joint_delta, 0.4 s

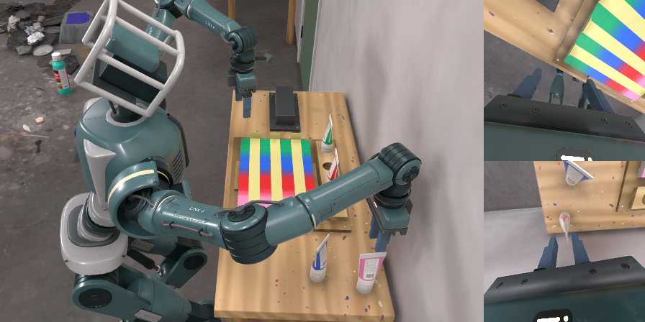R joints 133 52 -123 69 -68 101 -161, 497 -423 170, 0 0 -100, 13 99 0, 26. L joints 144 41 -119 116 -51 84 63, 356 160 151, 1 0 -100, 1 -100 0, 80. Torso joints 258. Base. Camera 47 -1014 957, 19 74 -64, 97 -25 1

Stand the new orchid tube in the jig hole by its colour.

R472526499546484459508488 B500500500
